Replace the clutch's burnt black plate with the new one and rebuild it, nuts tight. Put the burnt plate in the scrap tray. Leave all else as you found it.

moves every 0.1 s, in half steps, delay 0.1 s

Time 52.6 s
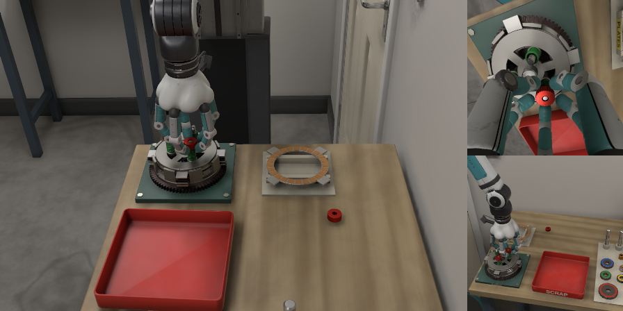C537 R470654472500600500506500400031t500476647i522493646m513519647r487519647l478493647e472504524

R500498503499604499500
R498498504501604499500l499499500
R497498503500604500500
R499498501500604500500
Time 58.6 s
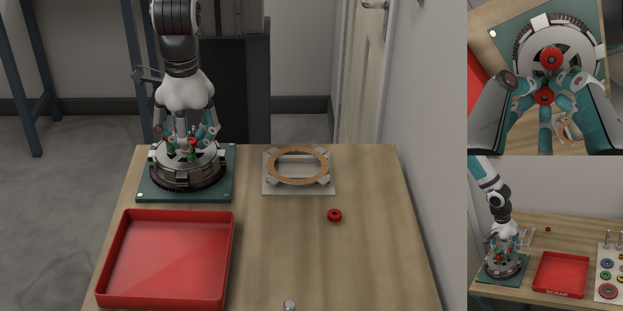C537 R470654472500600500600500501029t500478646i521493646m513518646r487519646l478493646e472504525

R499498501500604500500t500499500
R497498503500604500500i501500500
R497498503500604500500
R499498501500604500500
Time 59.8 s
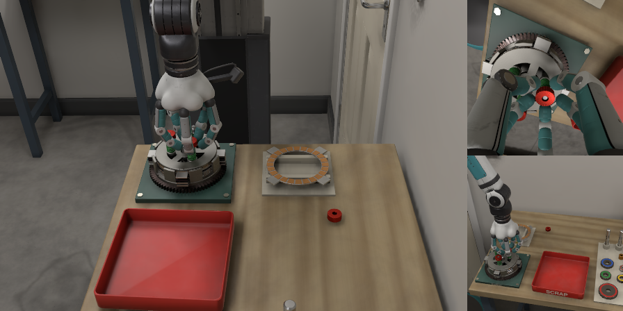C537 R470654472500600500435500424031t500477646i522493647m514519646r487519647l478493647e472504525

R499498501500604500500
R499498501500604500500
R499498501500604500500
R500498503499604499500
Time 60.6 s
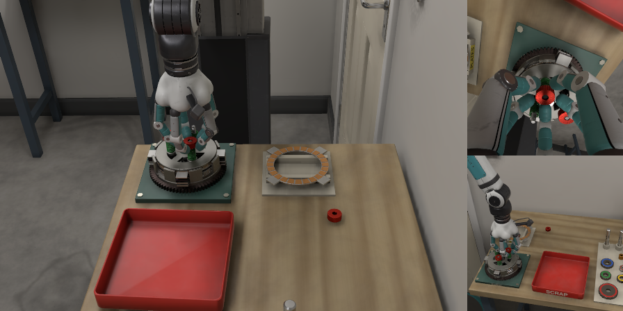C537 R470654472500600500432500574031t500477646i522493647m514519646r487519647l478493647e472504525

R499498501500560500500t500504500i495501500m497496500r503496500l505502500
Rr503496500
Rt500504500i495502500m497496500r503496500l505502500
Rt500504501i495502500m497496500r500499500l501500500
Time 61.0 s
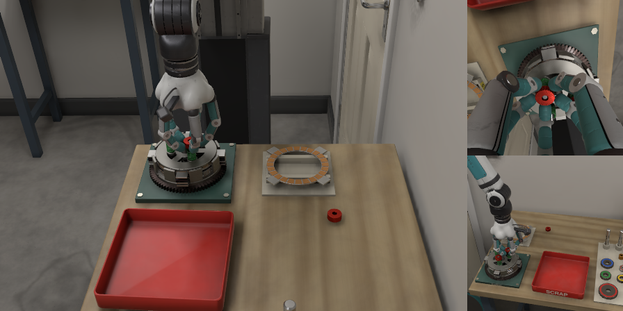C537 R470654472500600500463500593024t500480646i519494647m512516647r488516647l481494647e472504525

Rt500503499i495502497m497496498r503495497l506502497
Rt500508495i487504492m492489492r509488492l514505492
Rt500513491i481506487m488484487r513482487l521507487
Rt500510494i485505491m491487491r510486490l517505490
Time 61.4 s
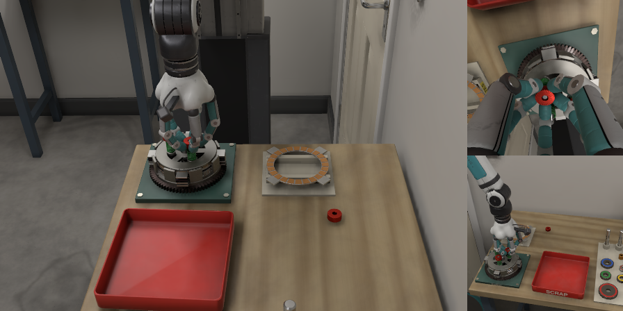C537 R470654472500600500463500593021t500481646i517494646m511515646r489515647l482494647e472504525

R500498503500492500500r510487491
R500498503500456500500
R499498501500418500500t500510494i484505490m491487491r510486490l517506490
R499498501500400500500t500512493i482505489m489486489r511484489l519507488
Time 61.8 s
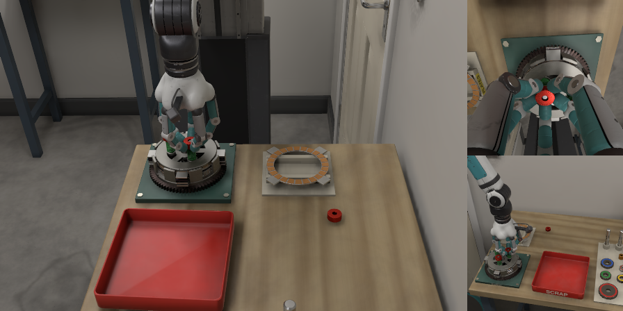C537 R470654472500600500435500576020t500481646i517494646m510514646r490515646l483494646e472504525

R500498503500396500500t500514492i479506487m488483487r513482487l522508486
R500498503499396499500l522507486
R498498504499396499500
R498498504500396500500
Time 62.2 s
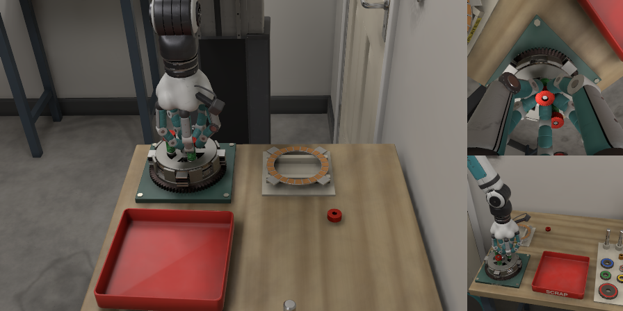C537 R470654472500600499400500507020t500482645i517494646m511514646r490514646l483495646e472504525

R500498503500396500500
R500498503500396500500
R500498503500396500500
R500498503500396500500
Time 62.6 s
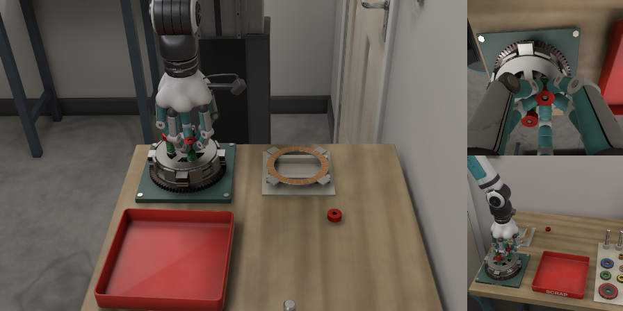C537 R470654472500600500425500434020t500482645i517494646m510514646r490515646l483495646e472504525

R498498504500396500500
R498498504500396500500
R498498504500396500500
R498498504500396500500
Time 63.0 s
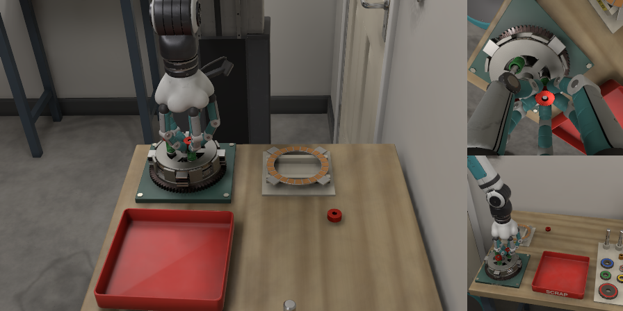C537 R470654472500600500485500401020t500482645i517494646m510514646r490514646l483495646e472504525

R498498504500396500500
R498498504500396500500
R498498504500396500500
R498498504500396500500
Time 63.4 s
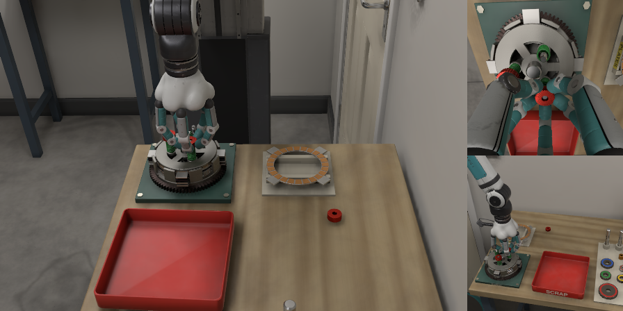C537 R470654472500600500560500420020t500482645i517494646m510514646r490514646l483495646e472504525

R497498503500398500500
R497498503500398500500
R497498503500396500500
R497498503500396500500
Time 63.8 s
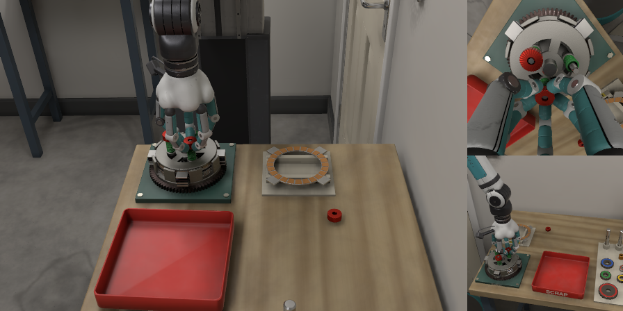C537 R470654472500600500600500496020t500482645i517494646m510514646r490514646l483495646e472504525

R497498503500396500500
R497498503500396500500
R497498503500396500500
R499498501500398500500t500512493i481506488m489486489r511483488l520506488
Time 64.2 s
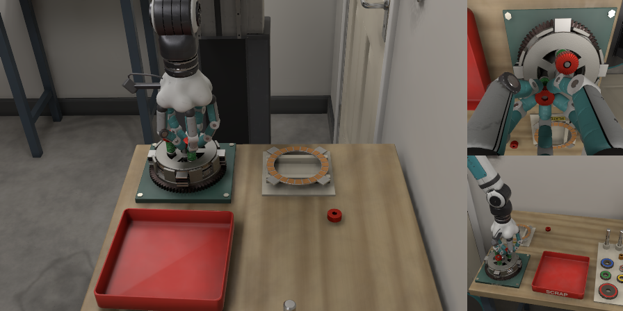C537 R470654472500600500579500561020t500482645i517494646m510514646r490514646l483495646e472504525

R499498501499428499500t500506497i491503495m495493495r505492495l509503495
R499498501499468499500t500499500i499500500m500500501r500501500l500500501
Ri501500500m501500500l499500500
R499498501m501500500r500501500
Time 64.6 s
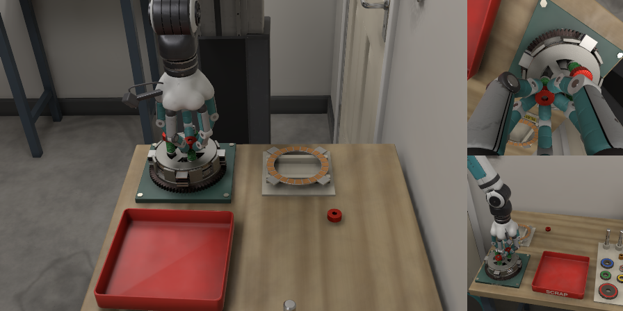C537 R470654472501600500546500589023t500480646i518494646m511515646r488515647l481494647e472504525

R499498501500532500500t500500499i501500499m501500499l500500499
R499498501500574500500t500498499i501499499m501501499r499501499l499500499
R499498501500598500500l499499499
R498498504500604500500i501499500m500501500
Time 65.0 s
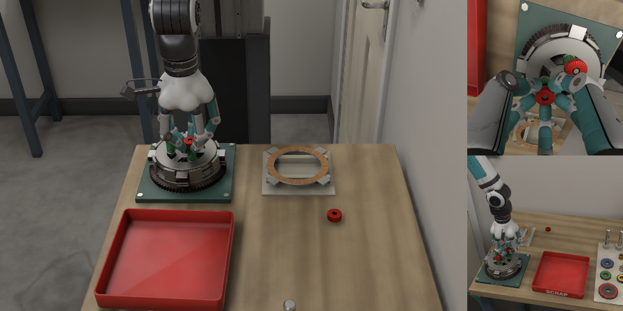C537 R470654472501600500581500558026t500478645i520493646m512516646r488517646l480494646e472504525

R498498504500604500500t500500501i501500500
R499498501500604500500i502500500m500501500r499501500l498500500
R499498501500604500500
R499498501500604500500m501501500
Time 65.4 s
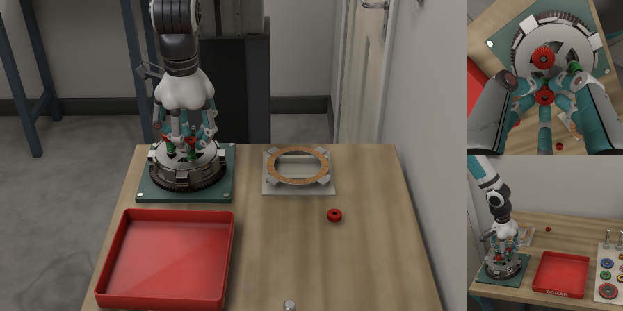C537 R470654472500600500598500483027t500478646i521493646m512517646r487517646l479493646e472504525

R499498501500604500500t500499501i501500501m501501501r499501501l499500501
R499498501500604500500m501501501
R500500503501604499500m501501501
R498500504501604499500t500499500r500501500
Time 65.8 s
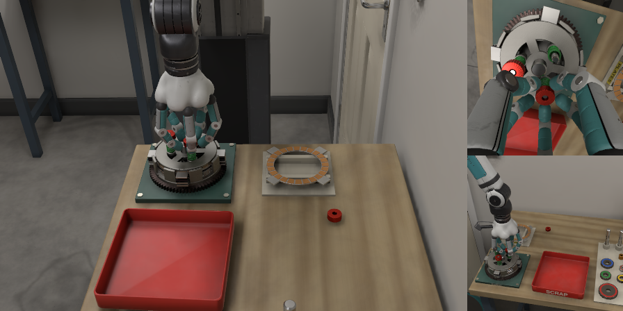C537 R470654472500600500565500424030t500477647i522493646m513518646r486518647l478493647e472504525

R497498503500604500500
R499498501500604500500
R499498501500604500500
R499498501500604500500
